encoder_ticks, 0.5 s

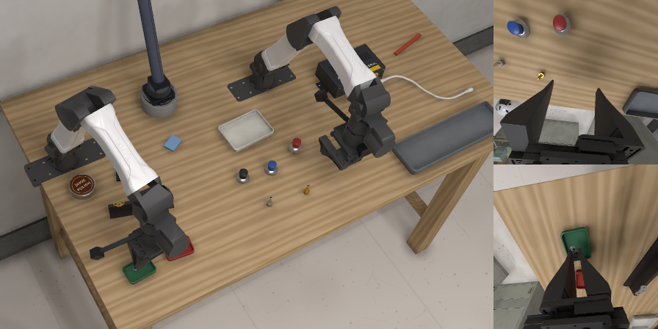R joints 10 24 94 62 90 -83, 430 -277 43, 1 1 -100, -100 -6 -1, 12. L joints 1 27 73 83 90 0, 398 295 113, -5 0 -100, 2 100 0, 75. Camera 1123 -580 1583, -44 36 -82, 51 85 10
2164,2316,3116,2754,3068,1100,12,2057,2360,2875,2988,3070,2046,75

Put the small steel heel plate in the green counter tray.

2168,2334,3156,2700,3070,1106,10,2057,2360,2875,2988,3070,2046,75
